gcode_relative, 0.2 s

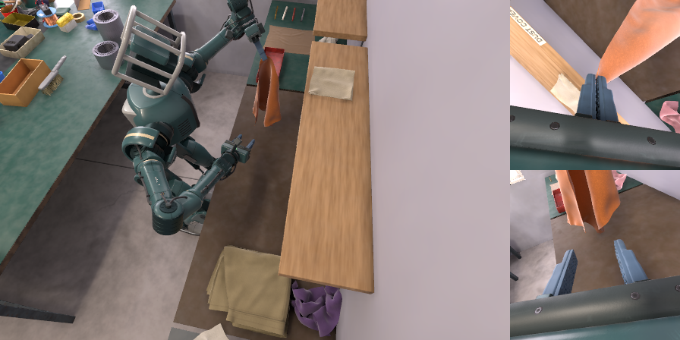R 370 -20 985, 26 91 -31, 96 -28 0, 50. L 403 208 1230, 53 -33 -78, -22 84 -50, 2. Base. Camera 531 -738 1929, -9 52 -85, 99 17 0

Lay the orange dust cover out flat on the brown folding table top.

T1 G91 G1 X2.4 Y11.7 Z-6.5 A0.0 B-0.5 C2.4 S40.1
T2 G91 G1 X0.0 Y0.0 Z0.0 A0.0 B0.0 C0.0 S3.9
